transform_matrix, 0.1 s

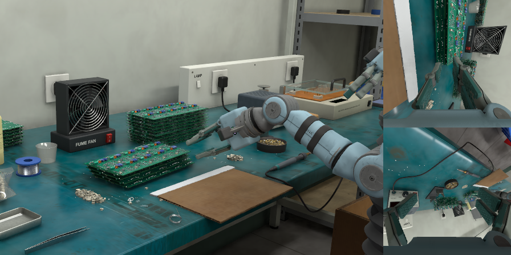R 437 -234 153, 43 53 -73, -55 79 26, 120. L 585 216 57, 84 12 -53, 52 7 85, 25. Camera -162 1078 401, 65 -72 -25, -74 -68 4
right matrix: -0.717 -0.548 0.430 0.437 -0.287 0.795 0.535 -0.234 -0.635 0.260 -0.727 0.153; gripper: 0.120
left matrix: -0.141 0.521 0.842 0.585 0.990 0.072 0.121 0.216 0.003 0.851 -0.525 0.057; gripper: 0.025

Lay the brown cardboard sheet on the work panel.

right matrix: -0.717 -0.548 0.431 0.437 -0.287 0.795 0.535 -0.234 -0.635 0.260 -0.727 0.153
left matrix: -0.145 0.510 0.848 0.581 0.989 0.072 0.126 0.216 0.003 0.857 -0.515 0.061
